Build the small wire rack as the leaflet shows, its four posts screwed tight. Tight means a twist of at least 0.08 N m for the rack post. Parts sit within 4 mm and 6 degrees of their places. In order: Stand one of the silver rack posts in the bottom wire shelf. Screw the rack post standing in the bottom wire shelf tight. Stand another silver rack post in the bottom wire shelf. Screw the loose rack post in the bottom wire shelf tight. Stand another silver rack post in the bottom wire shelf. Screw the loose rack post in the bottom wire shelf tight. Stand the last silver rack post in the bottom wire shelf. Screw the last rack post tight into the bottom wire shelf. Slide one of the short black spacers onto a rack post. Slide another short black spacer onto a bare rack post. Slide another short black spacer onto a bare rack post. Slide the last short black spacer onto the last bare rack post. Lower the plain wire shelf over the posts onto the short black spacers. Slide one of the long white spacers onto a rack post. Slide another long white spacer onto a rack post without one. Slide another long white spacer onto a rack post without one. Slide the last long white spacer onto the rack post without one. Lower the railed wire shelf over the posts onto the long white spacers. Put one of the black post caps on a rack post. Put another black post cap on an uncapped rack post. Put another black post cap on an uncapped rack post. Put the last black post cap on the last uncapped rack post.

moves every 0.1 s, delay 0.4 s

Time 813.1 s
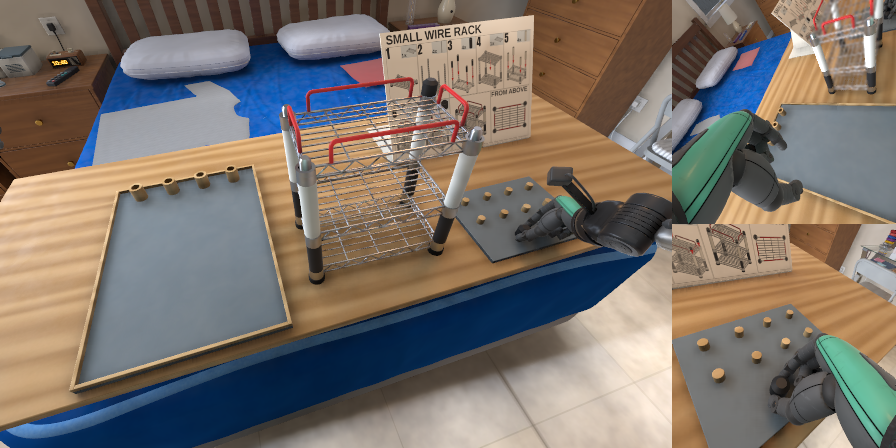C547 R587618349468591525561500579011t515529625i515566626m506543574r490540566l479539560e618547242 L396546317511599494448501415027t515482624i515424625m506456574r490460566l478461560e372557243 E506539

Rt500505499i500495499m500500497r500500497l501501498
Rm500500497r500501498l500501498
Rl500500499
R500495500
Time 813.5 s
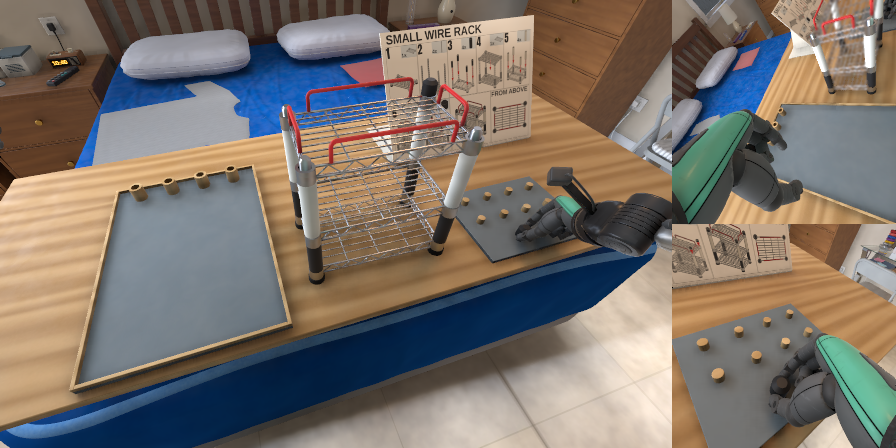C547 R587618349468591525561500579009t515530624i515565625m506544571r490540563l479539556e618547242 L396546317511599494448501415027t515482624i515424625m506456574r490460566l478461560e372557243 E506539

R500485500
R497472499
R492461498e504486495
R485454496e504485496
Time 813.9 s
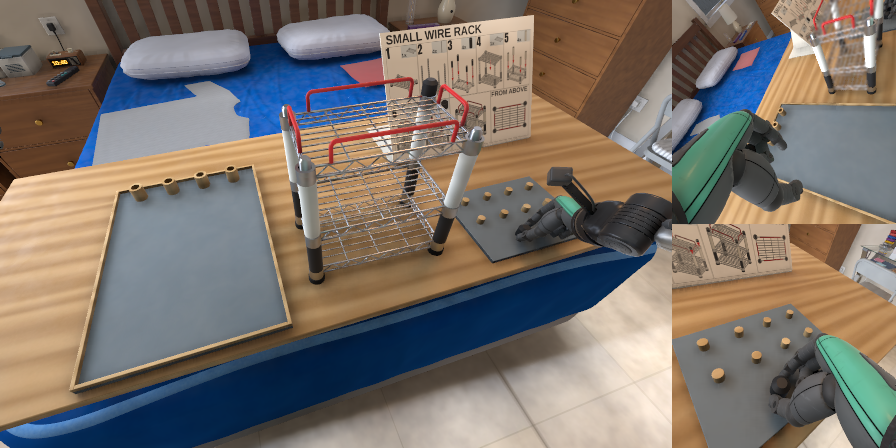C547 R587618349468591525561500579010t515530624i515565625m506544568r490541560l479540554e618547242 L396546317511599494448501415027t515482624i515424625m506456574r490460566l478461560e372557243 E506539

R479451495e503486497
R475451494
R474449494
R474450494t501506499i501494499
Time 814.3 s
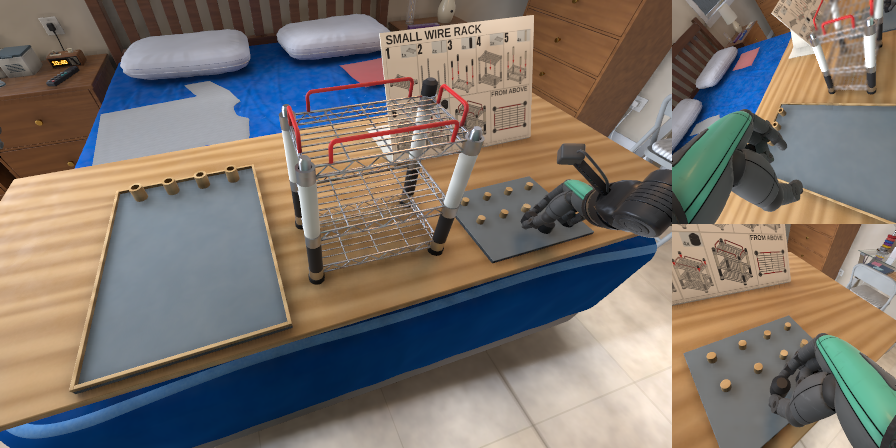C547 R585606349468591525561500579010t515530624i515565625m506544567r490541560l479540554e619544241 L396545317511599494448501415027t515482624i515424625m506456574r490460566l478461560e372557243 E506539

R474449494t501507499
R474449494t501508498i501493498m500500499r500501499
R474449494i501492498m500501498r500501498l500501499
R473450494e494486516
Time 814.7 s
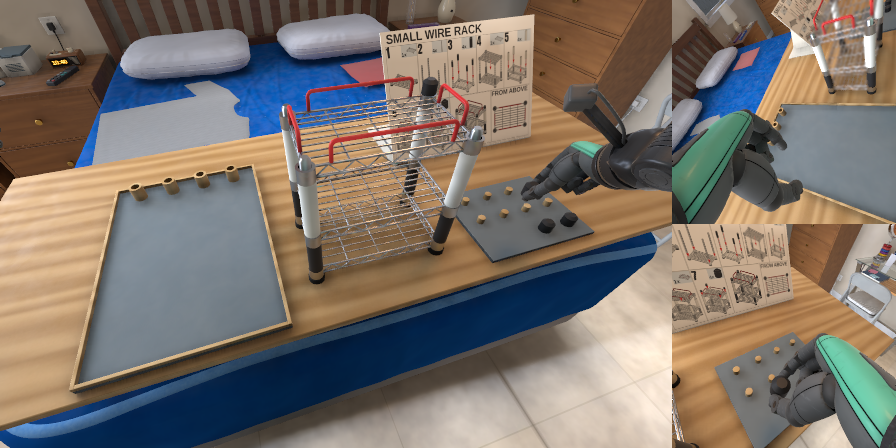C547 R576586346468591525561500579010t515530624i515565625m506544567r490541560l479540554e620539240 L396545317511599494448501415027t515482624i515424625m506456574r490460566l478461560e372557243 E506539

R473451494l500501499e492483518
R470456493t500507498i501493498m500500499e491484519
R467464492t500506499i501494499e489485520
R468475492t500505499i501495499m500500501l500499501e489489519
